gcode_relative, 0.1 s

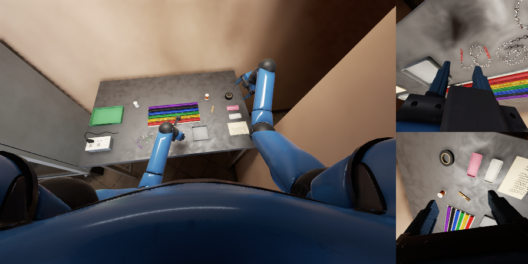R 696 -292 241, 29 21 -93, -82 -45 -35, 94. L 480 103 67, 27 -17 -95, 55 84 1, 45. Camera 93 -2 887, 45 -2 -89, -4 -100 0

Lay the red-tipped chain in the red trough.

G4 P0
